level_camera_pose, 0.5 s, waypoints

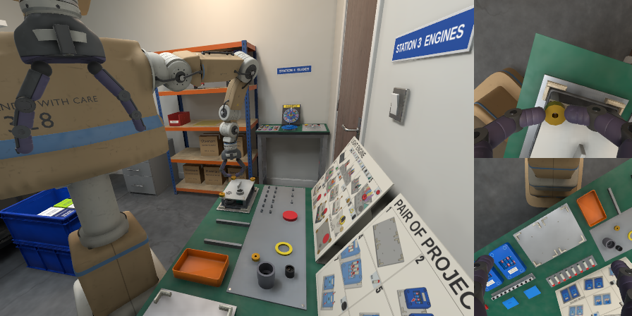R -228 59 319, 0 100 0, 75 0 66, 126, tips 0 -74 146, 0 74 147. L -48 440 945, 0 100 1, 100 0 6, 18, tips 0 19 131, 0 -15 131. Base. Camera 1287, -2 34 94, 100 7 0
R443515330500600500575500566126t500500500i500500500 L488610486500600501600500506018t500500500i500500500 B500500500

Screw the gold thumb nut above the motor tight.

L488610486500600501600500506029t500504499i500492500
